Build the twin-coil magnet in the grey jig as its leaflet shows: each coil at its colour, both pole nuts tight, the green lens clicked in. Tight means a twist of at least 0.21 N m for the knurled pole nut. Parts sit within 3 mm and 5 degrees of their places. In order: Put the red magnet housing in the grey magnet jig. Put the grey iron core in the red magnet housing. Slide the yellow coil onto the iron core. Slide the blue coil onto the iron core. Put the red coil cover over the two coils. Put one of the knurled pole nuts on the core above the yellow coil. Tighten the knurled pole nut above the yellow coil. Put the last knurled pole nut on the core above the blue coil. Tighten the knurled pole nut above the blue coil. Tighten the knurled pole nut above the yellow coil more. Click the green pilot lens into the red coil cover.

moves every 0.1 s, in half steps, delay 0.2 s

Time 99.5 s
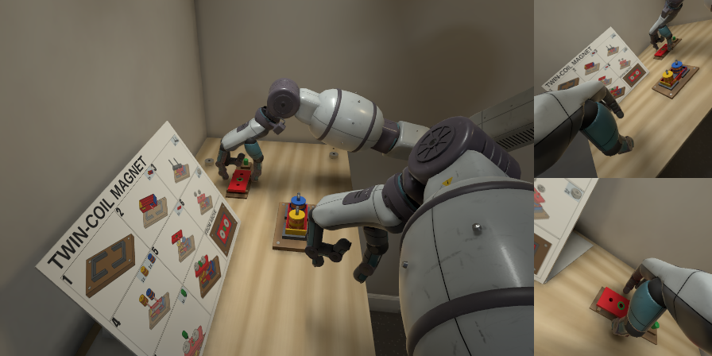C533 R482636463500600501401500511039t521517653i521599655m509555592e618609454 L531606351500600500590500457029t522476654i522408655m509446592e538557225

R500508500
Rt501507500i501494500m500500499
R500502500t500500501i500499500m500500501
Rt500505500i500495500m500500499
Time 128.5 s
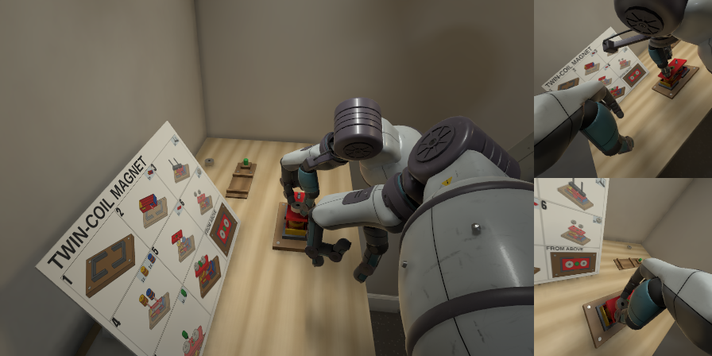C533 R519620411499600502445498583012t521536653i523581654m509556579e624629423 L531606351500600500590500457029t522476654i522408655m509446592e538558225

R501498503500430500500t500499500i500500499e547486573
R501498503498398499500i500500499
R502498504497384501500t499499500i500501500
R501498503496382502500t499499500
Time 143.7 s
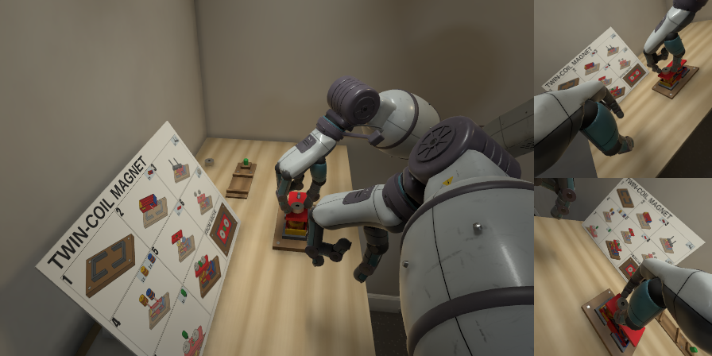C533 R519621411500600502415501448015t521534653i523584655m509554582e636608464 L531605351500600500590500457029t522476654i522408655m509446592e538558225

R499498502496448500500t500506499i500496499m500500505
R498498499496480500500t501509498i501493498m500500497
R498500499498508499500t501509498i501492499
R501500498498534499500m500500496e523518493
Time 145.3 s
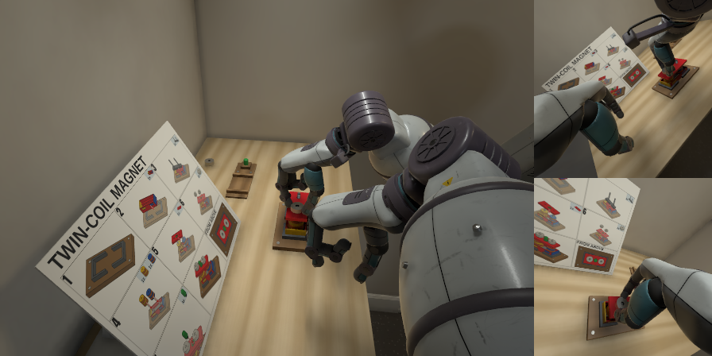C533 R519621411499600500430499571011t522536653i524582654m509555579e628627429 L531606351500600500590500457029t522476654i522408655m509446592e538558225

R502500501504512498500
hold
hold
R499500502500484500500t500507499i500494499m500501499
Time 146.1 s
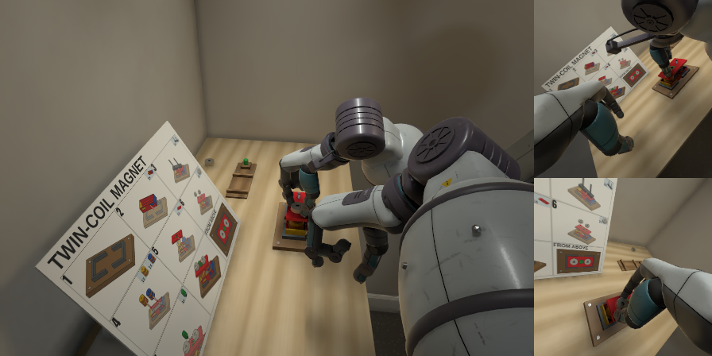C533 R519621411500600502430499572013t522536654i523582655m509556579e629627431 L531606351500600500590500457029t522476654i522408655m509446592e539557225

R499498502497380501500i500501500
R500498500496382500500t500499500i500502500
R498496499493384500500i500502500e513434587
R499500502493388500500i500501500
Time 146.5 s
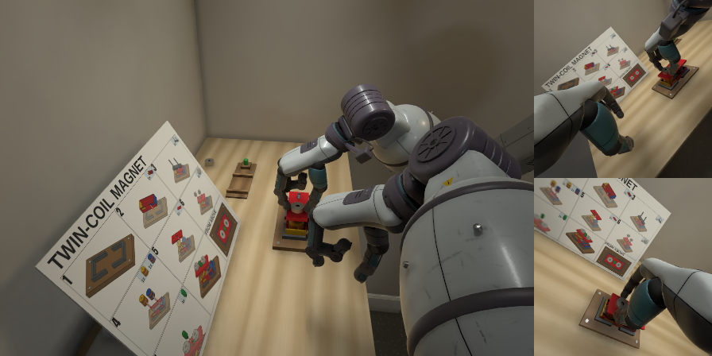C533 R519621411500600504400500497015t522534654i524584655m509555580e638616456 L531606351500600500590500457029t522476654i522408655m509446592e538558225

R497498501493390500500t499501500i499500500m500499511e467446548
R499500502494408499500i499496500m499500513
R497498501496432500500t500505499i500497499
R498498499496466500500t500509498i500493499m500501500
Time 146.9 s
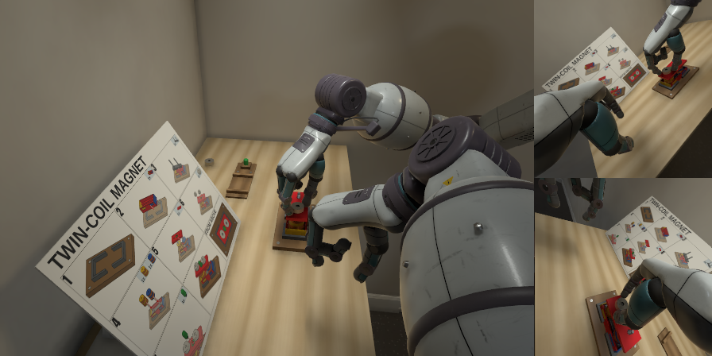C533 R519621411499600502432501426015t522534654i523585655m509553586e633605466 L531606351500600500590500457029t522476654i522408655m509446592e539558225

R499498497496494500500t500511497i501491498m500500496
R501500498498522499500
R501500498500544500500m500500496
R501500498500568500500t501510498m500500496e541528487
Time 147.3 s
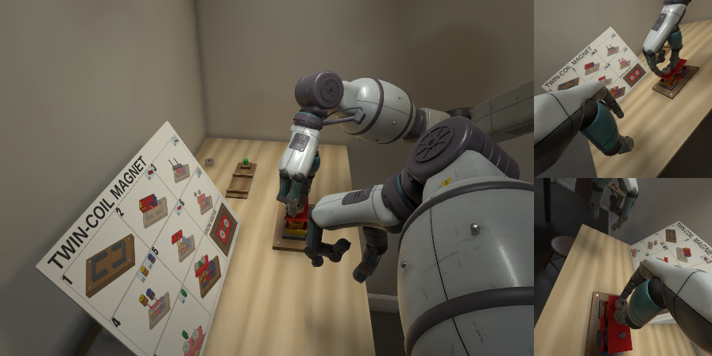C533 R519621412499600499447499415011t521536653i523582655m509554588e631604467 L531606351500600500590500457029t522476654i522408655m509446592e538557225

R501500498500586500500m500500496
R501500498502598501500t503509498m500500496e536550456
R501500498502606501500
R500500500502612501500m500500496
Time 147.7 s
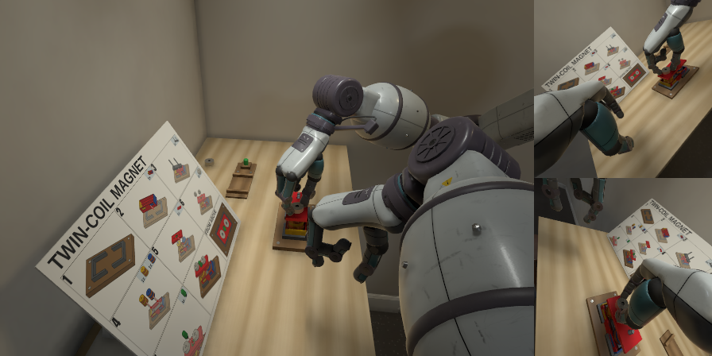C533 R519621412500600500412500453011t520537653i523582654m509554584e639611462 L531606351500600500590500457029t522476654i522408655m509446592e538557225

R500500500503616502500
R501498498504616500500
R501498498504612500500m500501499
R499500497505594499500
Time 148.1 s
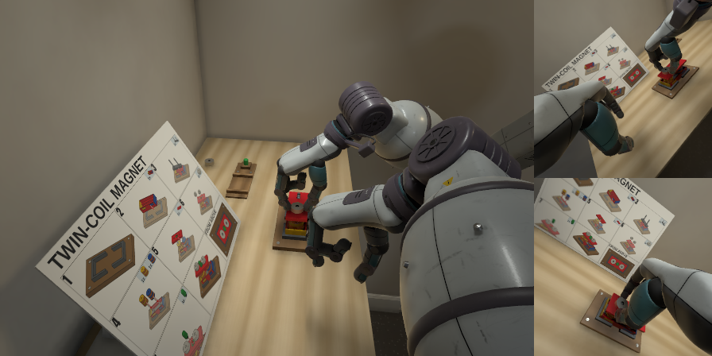C533 R519621411499600499405500532011t521537653i523582654m509555579e635623442 L531606351500600500590500457029t522476654i522408655m509446592e538557225

R499498497504570498500
R501498498504536498500t501505499i501496499e469508455
R500500500504498498500t501500500i500499500m500499500
R499500502503454499500t500499500i500501500
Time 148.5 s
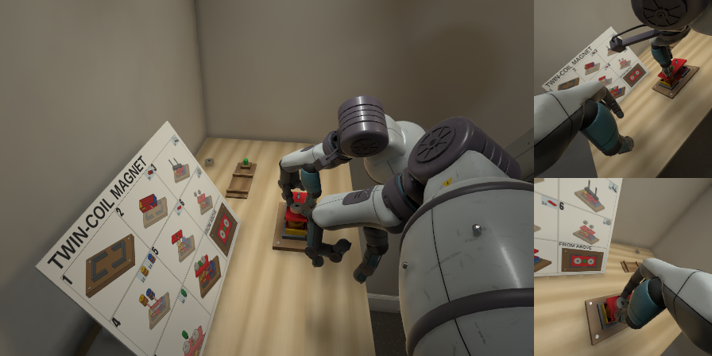C533 R519621411499600500440499580011t521537653i523582655m509555579e626628426 L531606351500600500590500457029t522476654i522408655m509446592e538557225

R501498503503414499500
R501498503500388500500t500499500i500501500
R501498503497380501500i500501500e559450622
R501498503497380501500t500498500i500502500
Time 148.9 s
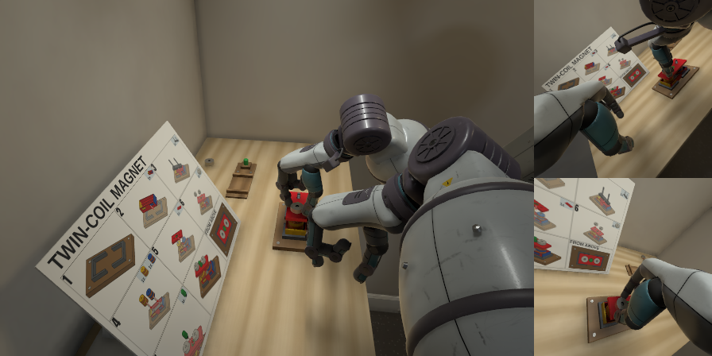C533 R519621411500600503413499549013t521535653i523583655m509555579e634624440 L531606351500600500590500457029t522476654i522408655m509446592e538558225

R500498500495384501500
R497498501493386500500t500499500e499436579
R499500502494388499500t500498500m500500506
R499500502496398500500t500502500i500498500m500500514
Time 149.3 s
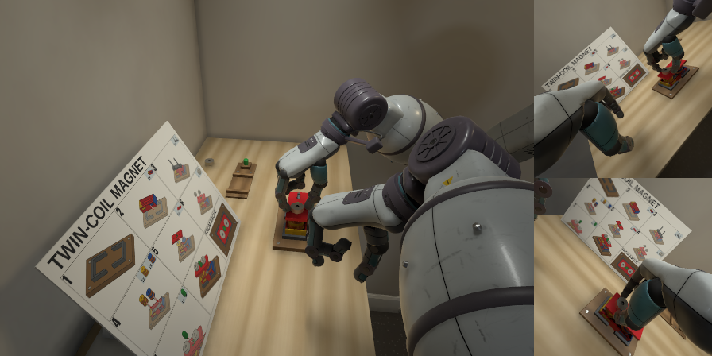C533 R519621411500600503406501466016t521533653i523585655m509555579e638611462 L531605351500600500590500457029t522476654i522408655m509446592e538558225

R497500501496422500500i499499500
R498498499494448499500t500506499i500496499m500500506
R500498500496480500500t500501500i500499500m500500502
R500500500498508499500i500499500m500500501
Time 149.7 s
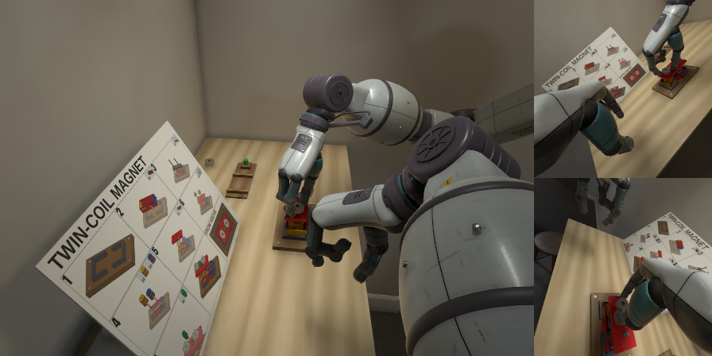C533 R519622412499600501446500416014t521534653i523584655m509554592e630603467 L531606351500600500590500457029t522476654i522408655m509446592e538558225

R501500498498534499500t500503500i500498500e523518493
R501500498498556499500t501507499i501494499m500500497
R503500499500578500500t501509498i501492498m500499496
R502500501502594501500e541542467
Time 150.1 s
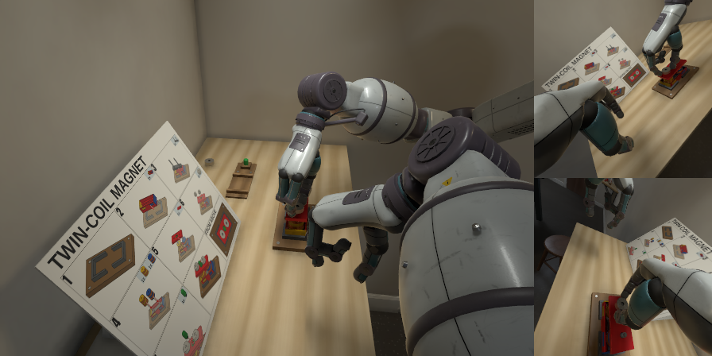C533 R519621412500600499437499423013t521535653i523583655m509554592e634605466 L531606351500600500590500457029t522476654i522408655m509446592e538558225

R501500498502604501500t502509498i501491498m500500496
R501500498502608501500m500500496e506562424
R500500500503614502500m500500496
R500500500503616502500t501509498m500500496
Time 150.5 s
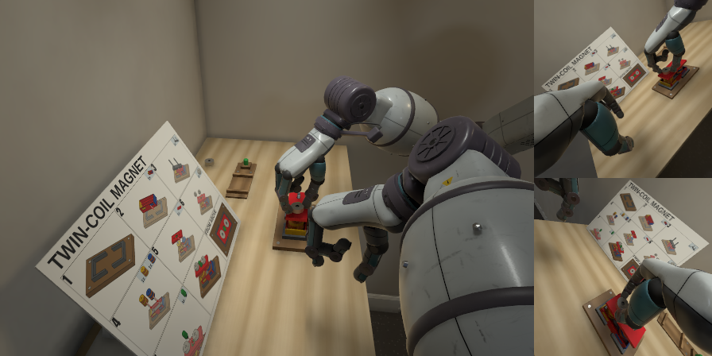C533 R519622411500600499402500480011t521537653i523582654m509554587e639616456 L531605351500600500590500457029t522476654i522408655m509446592e538558225

R501500498504614500500
R501500498504606498500m500500496
R501498498505584499500
R501500498505558499500
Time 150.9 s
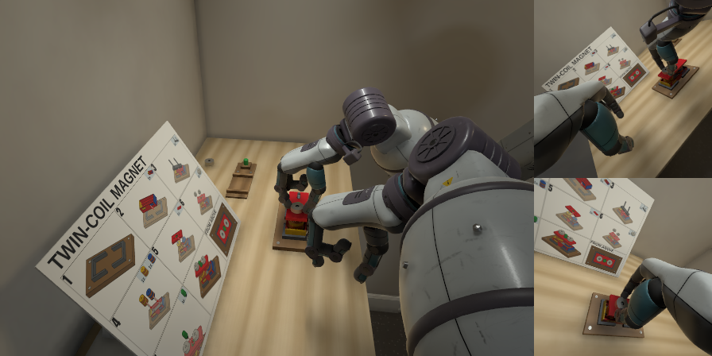C533 R519621411499600499419500558011t522537653i523582654m509554583e630627433 L531606351500600500590500457029t522476654i522408655m509446592e538558225

R501500498504532498500m500502498
hold
hold
hold
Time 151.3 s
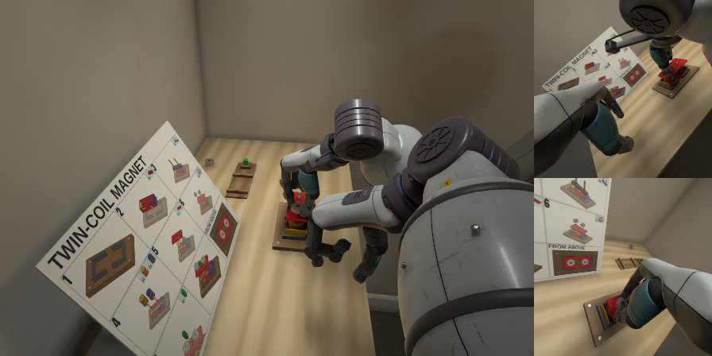C533 R519621411500600501445499583011t521537653i523582654m509555579e624628425 L531606351500600500590500457029t522476654i522408655m509446592e538558225

R499498502502484501500t501507499i501494499
R499498502502466501500t500502500i500498500
R501498503500438500500t500499500i500500499
R501498503498414499500i500501500
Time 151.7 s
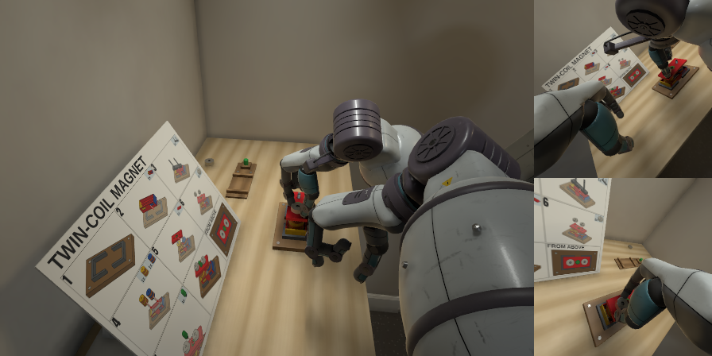C533 R519621411500600502439498579012t522536653i523582655m509556579e626627428 L531606351500600500590500457029t522476654i522408655m509446592e538558225

R501498503497404501500t499499500
R501500503496402502500i500501500
R499500502496400502500t500498500i500501500
R500498500497400501500
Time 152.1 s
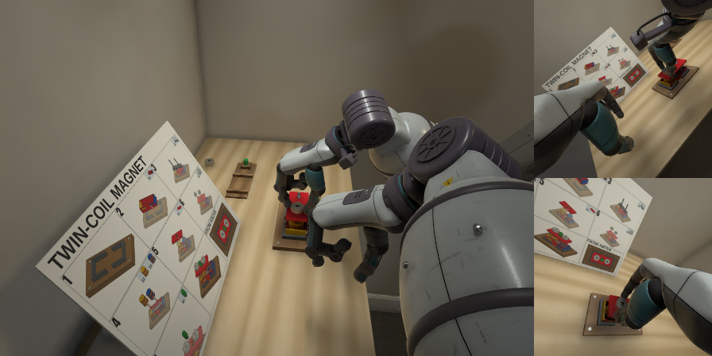C533 R519621411500600503405499530014t522535654i523583655m509556579e637622446 L531605351500600500590500457029t522476654i522408655m509446592e538558225

R500498500496402500500i500501500
R499498502493402500500t500498500m500499505
R497500501493400500500m500500507e472450546
R497500501496404500500t500502499i500499500m500499513
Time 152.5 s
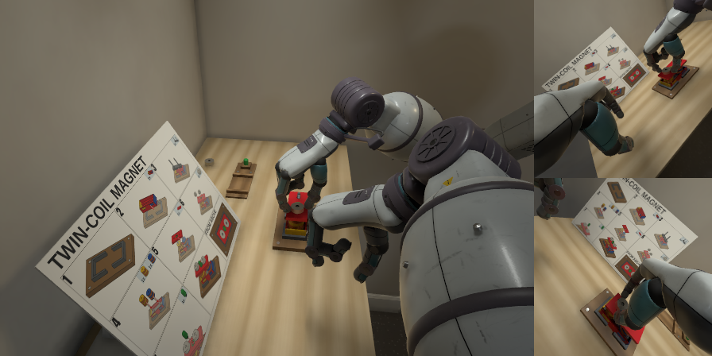C533 R519621411500600503408501460017t522533654i523585655m509555579e638609463 L531606351500600500590500457029t522476654i522408655m509446592e538558225

R497500501496422500500t500502499
R498498499496444500500t500505499i500498500m500500505
R501498498497476498500t499500500i499500500m500500502
R500498500498504499500t499498500i500497500
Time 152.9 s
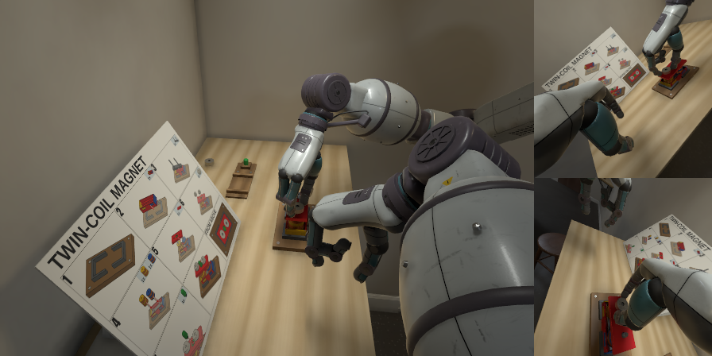C533 R519622412499600500449500414015t522534653i523584655m509554592e630602467 L531606351500600500590500457029t522476654i522408655m509446592e538558225

R500500500500530500500t500501500i500499500
R501500498500550500500t501505499i501495499m500500498
R503500499500572500500t501509498i501492498m500499496e546530486
R502500501500590500500t501509498
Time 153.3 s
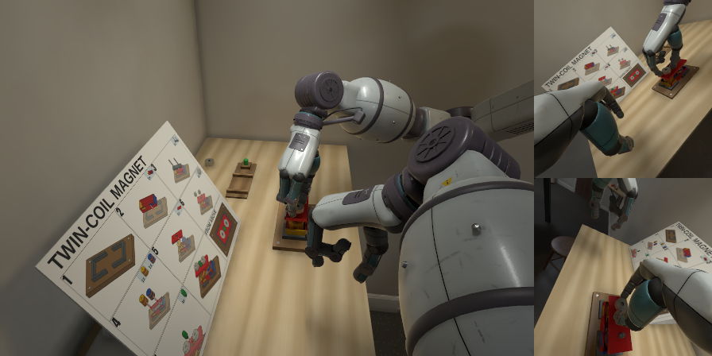C533 R519622412500600500442500418014t521533653i523583655m509554593e633604467 L531606351500600500590500457029t522476654i522408655m509446592e538558225

R501500498500602500500m500500496e537552454
R501500498502608501500m500500496
R501500498503612502500i501493499m500500496
R501500498503616502500m500500496
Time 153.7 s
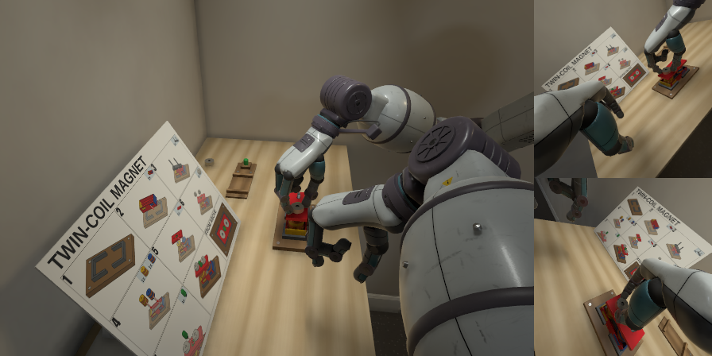C533 R519622411500600499404500471011t521536652i523581654m509553588e640614458 L531606351500600500590500457029t522476654i522408655m509446592e539557225

R501500498504616500500m500500496
R501500498504610500500
R501500498505588499500m500500497
R501500498504562498500t501506499i501494498m500501498
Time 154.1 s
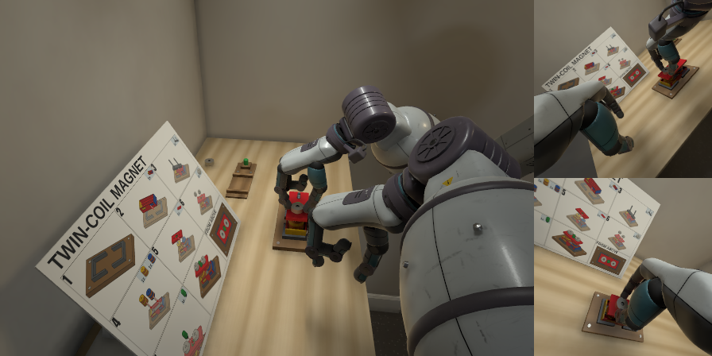C533 R519621411499600500414500551011t521536652i523581655m509553583e632625437 L531606351500600500590500457029t522476654i522408655m509446592e539557225

R501500498504524498500t500502499i500497499m500501500
R502500501503484499500t501500500i500501500m500500502
R501500503503440499500t500499500
R501498503501404498500t500499500i500501500e557470600
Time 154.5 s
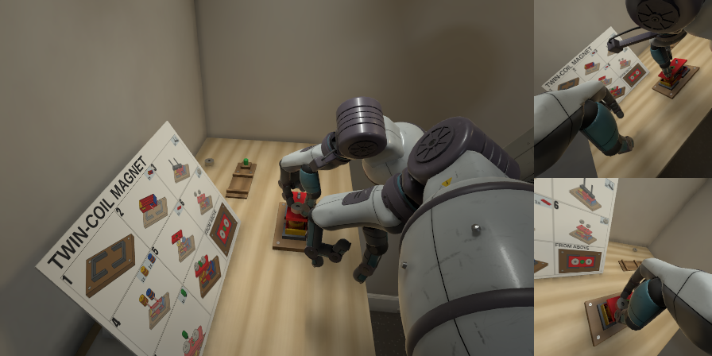C533 R519621411499600501435499576012t521536652i523581654m509554581e628627430 L531606351500600500590500457029t522476654i522408655m509446592e539557225

R501498503500386500500i500501500
R501498503497380501500t500499500
R500498500496382500500
R499498502495388501500
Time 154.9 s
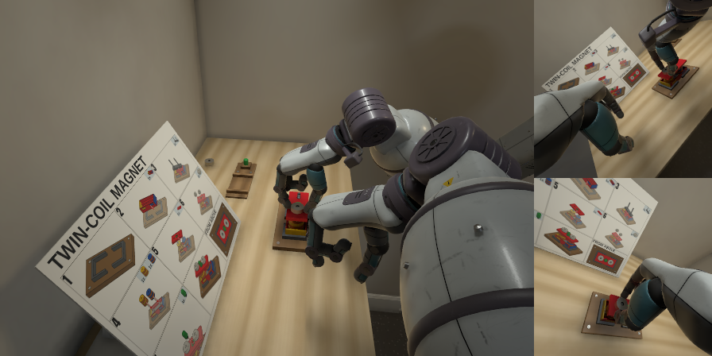C533 R519622411500600503402500518014t522534653i523583655m509554583e638618452 L531605351500600500590500457029t522476654i522408655m509446592e539557225

R499500502493392500500e490440567
R499500502494394499500
R497498501496404500500t500501500i500501500m499501510
R497498501496426500500i500498500
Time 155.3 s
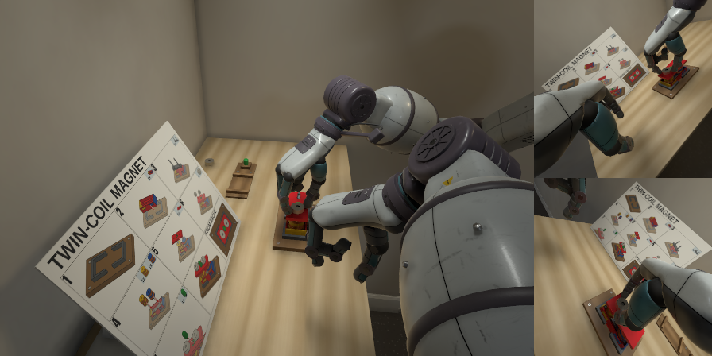C533 R519622412500600502419501441015t522534653i523584655m509554583e636605467 L531606351500600500590500457029t522476654i522408655m509446592e539558225

R498498499496452500500t500505499i500494499m500501504
R500500500497482498500t501508498i501491498m500500496
R500498500498512499500m500500496
R500500500498536499500t500508499m500500496
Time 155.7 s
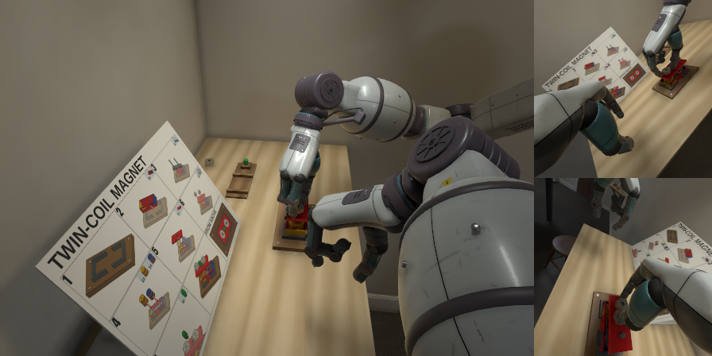C533 R519622412499600500455499411013t522534653i523581654m509555590e629601469 L531606351500600500590500457029t522476654i522408655m509446592e538558225

R502500501500558500500m500500496e539524493
R503500499500578500500
R501500498502594501500i500493499m500500496e544544470
R501500498502604501500
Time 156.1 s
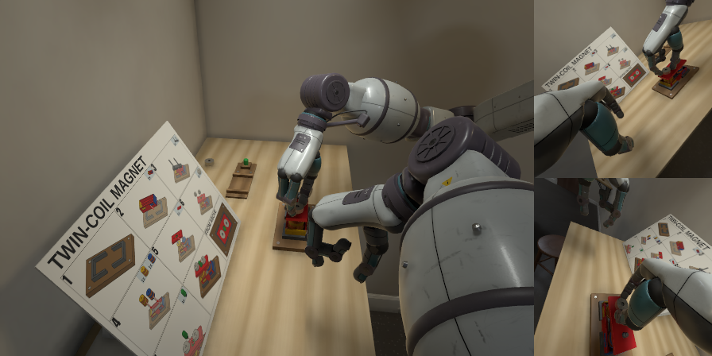C533 R519622412500600500429500429011t521536653i523581654m509555584e636605467 L531606351500600500590500457029t522476654i522408655m509446592e538558225

R501500498502608501500t502507498i501491498m500500496
R500500500502614501500e489568409
R500500500503616502500m500501498
R501500498504614500500
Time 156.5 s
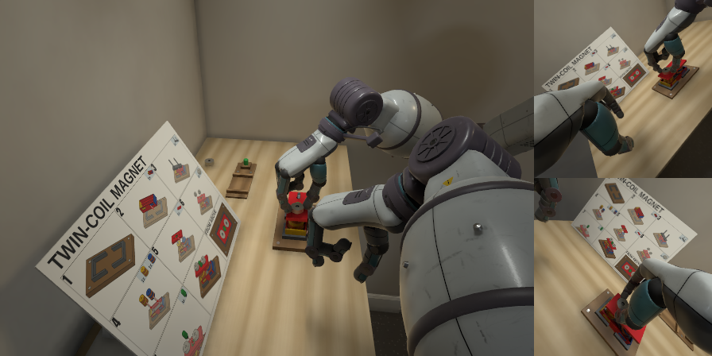C533 R519622411500600499400500497011t521536653i523581654m509555580e639617454 L531606351500600500590500457029t522476654i522408655m509446592e538558225

R502500497505604499500
R502500497505582499500
R501498498505556499500
R501500498504528498500
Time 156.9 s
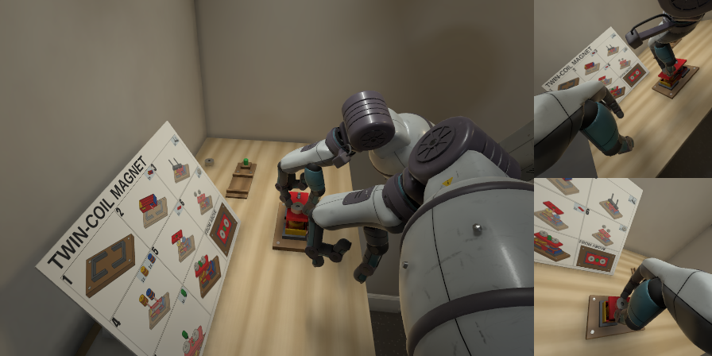C533 R519621411499600500427499568012t522536653i523581654m509555579e629626432 L531606351500600500590500457029t522476654i522408655m509446592e538557225

hold
hold
hold
R500500500500492500500t501506499i501495499
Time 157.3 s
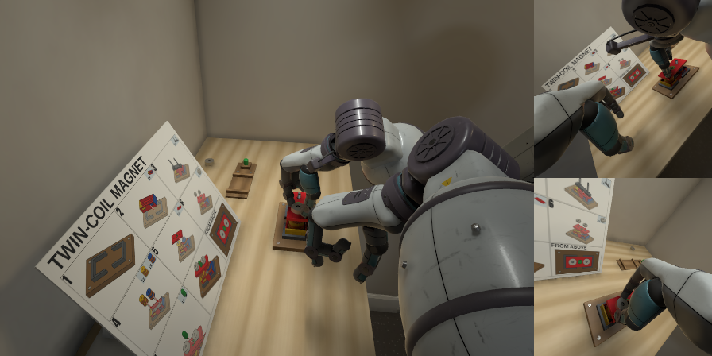C533 R519621411499600502440498580012t521535653i523581654m509555579e626627429 L531606351500600500590500457029t522476654i522408655m509446592e538557225

R500500500500486500500t500502500i500498500e508494521
R502500501500490500500t500499500i500501500
R502498501500496500500
Rt500499500
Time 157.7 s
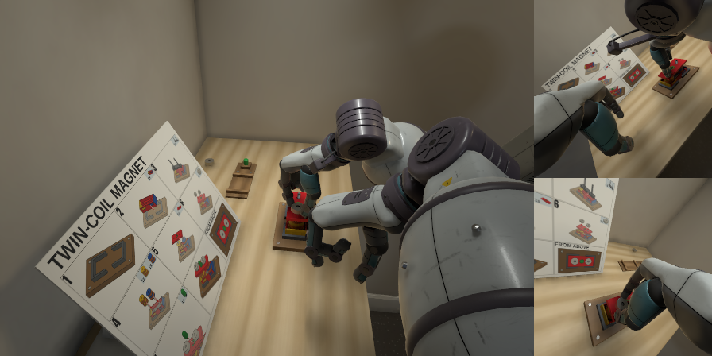C533 R519621411499600502436498576013t522535653i523582655m509555579e627626431 L531606351500600500590500457029t522476654i522408655m509446592e538558225

R500494500t500499500i500501500
R500486500t500497500i500502500
R500478500
R500470500m500499502
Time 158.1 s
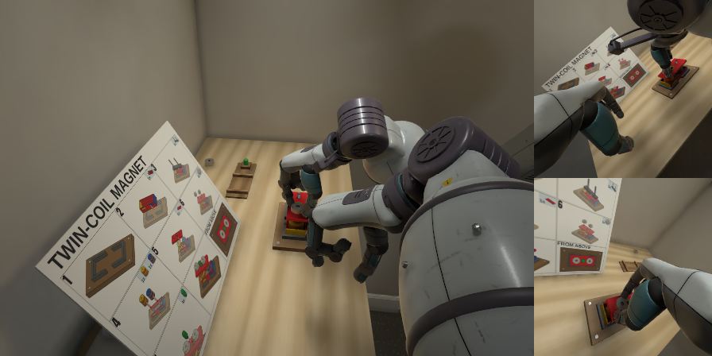C533 R519620411499600502435498576015t521534653i523583655m509555579e626626432 L531606351500600500590500457029t522476654i522408655m509446592e538558225

R501466498t500498500i499501500m500499507e479496492
R497466498i499501500m500500507e481518439
R500474500m500500508e489536391
Ri500501500m500500503e496528414
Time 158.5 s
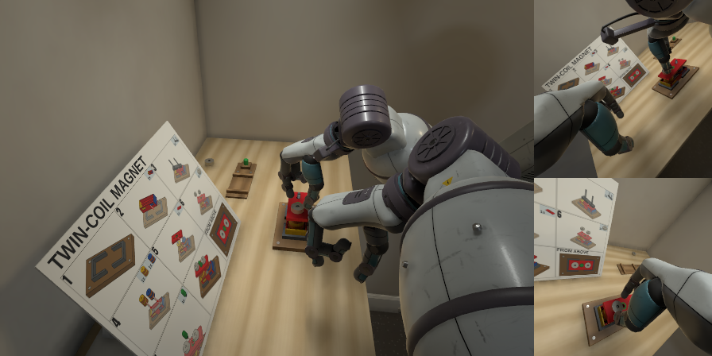C533 R519614411499600502435498576018t521531653i523585655m509554583e622626427 L531606351500600500590500457029t522476654i522408655m509446592e538558225

R503498499m500500503
R501500503m500500503
hold
Rm500500503
